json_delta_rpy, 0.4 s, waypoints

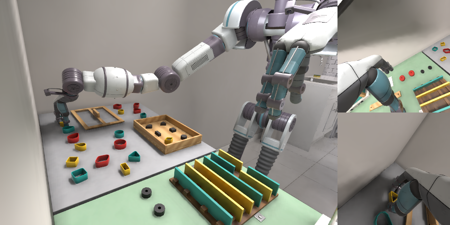R 840 -557 25, 0 0 -100, 11 -99 0, 32, tips 22 31 153, 34 83 155, 9 83 154. L 598 280 333, 0 0 -100, -100 0 0, 119, tips 22 14 152, 30 -130 154, 6 -130 154. Base. Camera 991 404 416, -61 -72 -34, -78 63 7

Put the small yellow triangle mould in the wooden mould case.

{"right": {"position": {"x": -0.7, "y": 0.8, "z": 12.8}, "rotation": {"roll": 0.0, "pitch": 0.0, "yaw": 0.5}, "grip": 0.12, "thumb": {"thumb_x": 0.1, "thumb_y": 8.9, "thumb_z": -1.3}, "index": {"index_x": -0.1, "index_y": -5.2, "index_z": -1.3}, "middle": {"middle_x": 0.0, "middle_y": -5.2, "middle_z": -0.9}}}
